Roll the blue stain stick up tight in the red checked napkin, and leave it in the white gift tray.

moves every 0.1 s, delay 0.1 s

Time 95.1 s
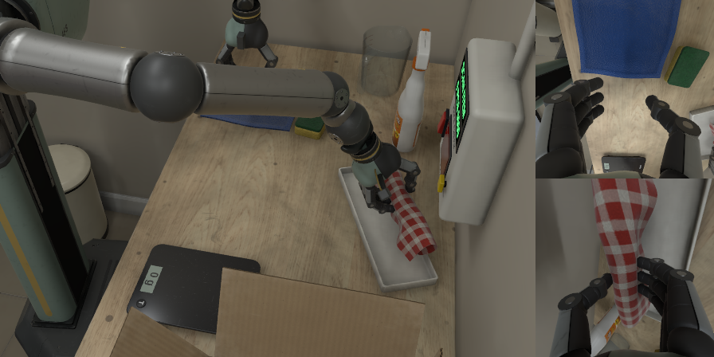C546 R563720452551585509416552486032t500475645i523524647m500525647r477525647e463627417 L489706530500600500597501475061t500540645i523461647m500461646r477461646e470605596

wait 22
R507510502501504494500
R515521503502508489500
R512523503501507490500
R505517502500505492500
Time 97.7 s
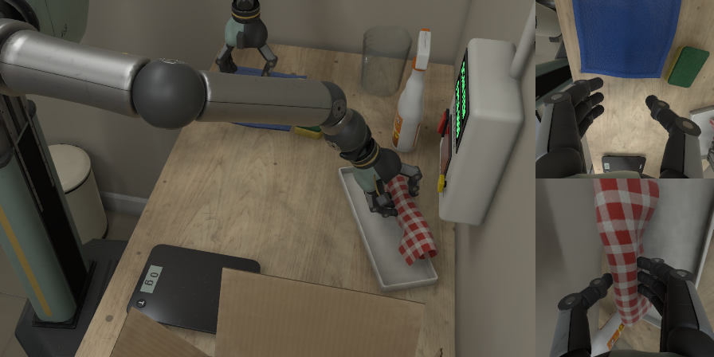C546 R567725453558581506420559491032t500475645i523524647m500525647r477525647e463633418 L488706530500600500597500475061t500540645i523461647m500461646r477461646e470605596

R495510500500503496500
R486505498500503500500
R483503497500503505500
R485502498500504510500
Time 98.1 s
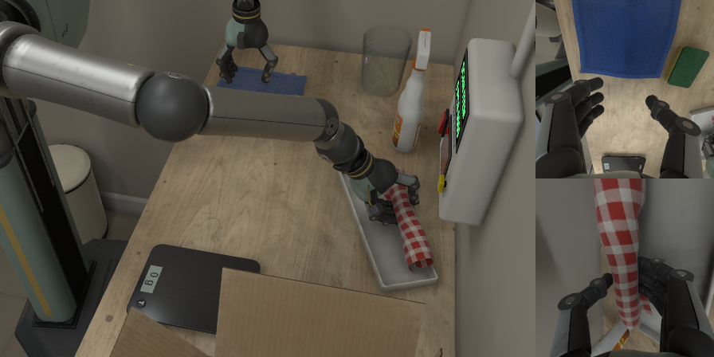C546 R566731453563577503423564496032t500475645i523525647m500525647r477525647e463637417 L489706530500600500597501475061t500540645i523461647m500461646r477461646e470605596

R489503499500504514500
R492504500500504516500
R495503500500503517500
R496502500500502517500
